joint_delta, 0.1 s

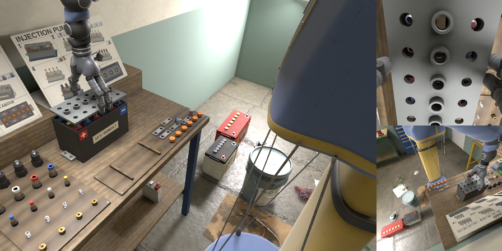R joints 97 8 -119 86 -61 9 -5, 801 78 1017, 0 1 -100, -99 13 1, 129, tips 0 -76 177, 15 75 179, -15 75 179. Torso joints 915. Base. Camera 167 704 1565, 28 -74 -61, -91 -41 9

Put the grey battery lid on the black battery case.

R499499500498500500499485t500516502i500486502m500486502 B500500500
